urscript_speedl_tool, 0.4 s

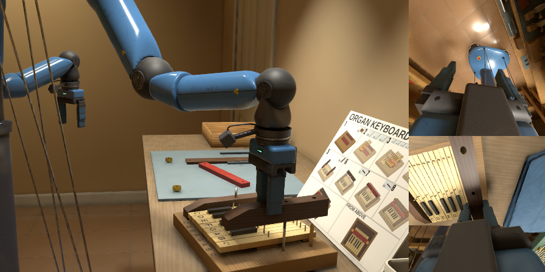R 131 311 820, 0 100 0, 36 0 -93, 29. L -481 315 1632, 0 100 0, 82 0 -58, 94. Base. Camera 1300, 0 21 98, 100 -2 0

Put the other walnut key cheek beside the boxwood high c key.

speedl(in_tool([0.001, 0.001, 0.014, 0.00, 0.00, 0.00]), a=5) # right
rq_move(255) # right
speedl(in_tool([0.000, 0.000, 0.000, 0.00, 0.00, 0.00]), a=5) # left
rq_move(0) # left
set_base([0.000, 0.000, 0.000])
